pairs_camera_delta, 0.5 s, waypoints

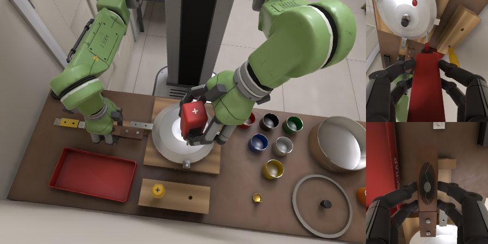R -214 25 651, -5 37 93, 13 -92 37, 26, tips 18 -20 146, 18 22 146, -18 22 146, -18 -21 146. L 23 6 454, -52 43 74, 23 90 -36, 35, tips 19 25 146, 18 -26 146, -18 -26 146, -18 25 146. Base. Camera 695, 4 -38 -93

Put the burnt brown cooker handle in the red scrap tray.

R: position x=-44 y=+94 z=-33 rotation rx=-0.6 ry=+1.0 rz=+2.1 grip=-15 thumb thumb_x=+0 thumb_y=+25 thumb_z=-12 index index_x=+0 index_y=-36 index_z=-17 middle middle_x=+0 middle_y=-35 middle_z=-17 ring ring_x=+0 ring_y=+34 ring_z=-17 | L: position x=+0 y=+0 z=-1 rotation rx=+0.1 ry=+0.0 rz=+0.0 grip=-15 thumb thumb_x=+0 thumb_y=-26 thumb_z=-10 index index_x=+1 index_y=+37 index_z=-17 middle middle_x=+1 middle_y=+37 middle_z=-17 ring ring_x=+1 ring_y=-36 ring_z=-17 | base forward=+0 left=+0 turn_left=+0.0
